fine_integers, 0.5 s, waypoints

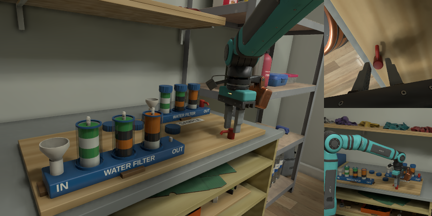R 446 -415 56, 0 -1 -100, 94 -35 0, 32. Camera 144 185 267, 70 -67 -25, -68 -73 5
44606,-41458,5581,25725,17950,-144,3209

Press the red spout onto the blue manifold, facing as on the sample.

44612,-41447,4875,25674,17913,-65,1309
